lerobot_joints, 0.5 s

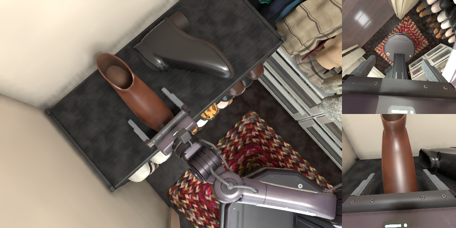R joints 0 -8 7 88 36 -8 -5, 577 -401 985, 71 -65 -26, -67 -74 0, 110. L joints 150 10 -125 135 -35 30 -149, 295 34 1170, 0 0 -100, 0 -100 0, 110. Torso joints 884. Camera 508 -280 1912, 1 -12 -99, -100 -7 -1
{"right_j1.pos": -0.2, "right_j2.pos": -8.1, "right_j3.pos": 7.0, "right_j4.pos": 87.9, "right_j5.pos": 36.3, "right_j6.pos": -7.6, "right_j7.pos": -4.8, "right_grip.pos": 100, "left_j1.pos": 150.5, "left_j2.pos": 10.1, "left_j3.pos": -124.9, "left_j4.pos": 134.8, "left_j5.pos": -34.6, "left_j6.pos": 29.9, "left_j7.pos": -149.1, "left_grip.pos": 100, "t1.pos": 883.7}

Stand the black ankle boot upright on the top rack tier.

{"right_j1.pos": -5.2, "right_j2.pos": -6.6, "right_j3.pos": 4.0, "right_j4.pos": 106.8, "right_j5.pos": 44.8, "right_j6.pos": -31.9, "right_j7.pos": -19.4, "right_grip.pos": 100, "left_j1.pos": 150.3, "left_j2.pos": 9.9, "left_j3.pos": -125.0, "left_j4.pos": 134.6, "left_j5.pos": -34.6, "left_j6.pos": 29.8, "left_j7.pos": -149.3, "left_grip.pos": 100, "t1.pos": 884.2}
